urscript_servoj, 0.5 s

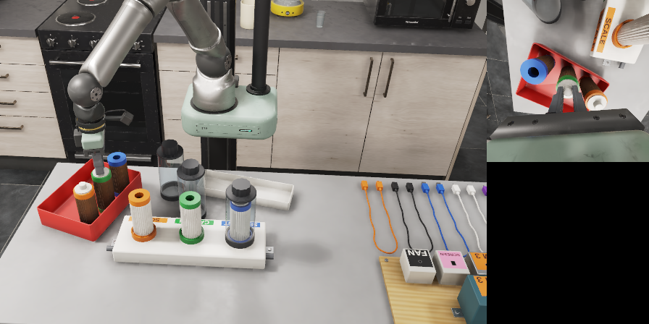R joints 21 31 -8 94 5 55 44, 528 -246 147, 0 0 -100, 97 26 0, 16. Torso joints 579. Base. Camera 1514 161 911, -81 -3 -59, -5 100 2
servoj([0.3694, 0.5484, -0.1340, 1.6347, 0.0843, 0.9630, 0.7764])
rq_move(217)
set_torso([0.579])
set_base([0.000, 0.000, 0.0000])

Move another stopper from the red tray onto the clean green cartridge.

servoj([0.3685, 0.5422, -0.1351, 1.6308, 0.0834, 0.9728, 0.7772])
rq_move(255)
